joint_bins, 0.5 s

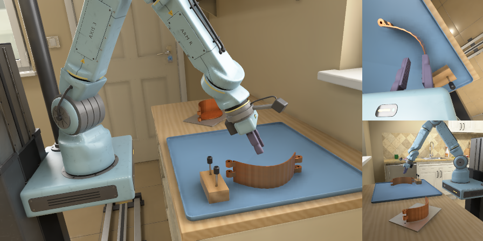R joints 39 28 17 124 -70 11 -115, 502 -217 117, 38 -20 -90, -47 -88 0, 26. Torso joints 499. Base. Camera 239 -766 406, 14 94 -33, 98 -17 -9

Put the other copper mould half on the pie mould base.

129 132 123 126 125 123 130 92 128 128 128 128
